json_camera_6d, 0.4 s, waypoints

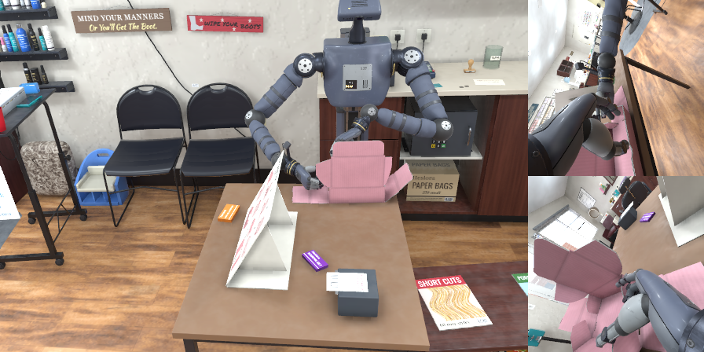R 256 3 1885, 100 3 -4, -5 66 -75, 67, tips 15 -12 123, 17 95 126, 6 43 75, -10 40 67, -22 39 60. L 328 -65 1974, 0 100 2, 99 0 14, 48, tips 15 -15 124, 24 -78 126, 6 -78 125, -10 -40 66, -22 -39 60. Base. Camera 1828, -6 -87 -49
{"right": {"position": [0.256, 0.003, 1.885], "rotation": [-0.005, -0.747, -0.664, -0.050, 0.664, -0.746], "gripper": 0.067, "thumb": [0.015, -0.012, 0.123], "index": [0.017, 0.095, 0.126], "middle": [0.006, 0.043, 0.075], "ring": [-0.010, 0.040, 0.067], "little": [-0.022, 0.039, 0.060]}, "left": {"position": [0.328, -0.065, 1.974], "rotation": [-0.136, -0.022, 0.990, 0.991, 0.001, 0.136], "gripper": 0.048, "thumb": [0.015, -0.015, 0.124], "index": [0.024, -0.078, 0.126], "middle": [0.006, -0.078, 0.125], "ring": [-0.010, -0.040, 0.066], "little": [-0.022, -0.039, 0.060]}, "base": [0.000, 0.000, 0.000]}

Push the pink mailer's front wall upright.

{"right": {"position": [0.255, 0.006, 1.888], "rotation": [-0.001, -0.738, -0.675, -0.051, 0.674, -0.737], "gripper": 0.066, "thumb": [0.015, -0.012, 0.123], "index": [0.014, 0.095, 0.126], "middle": [0.006, 0.043, 0.075], "ring": [-0.010, 0.040, 0.067], "little": [-0.022, 0.038, 0.060]}, "left": {"position": [0.328, -0.029, 1.992], "rotation": [-0.132, 0.150, 0.980, 0.991, 0.008, 0.132], "gripper": 0.048, "thumb": [0.015, -0.015, 0.125], "index": [0.023, -0.078, 0.126], "middle": [0.006, -0.079, 0.125], "ring": [-0.010, -0.040, 0.066], "little": [-0.021, -0.040, 0.060]}, "base": [0.000, 0.000, -0.001]}
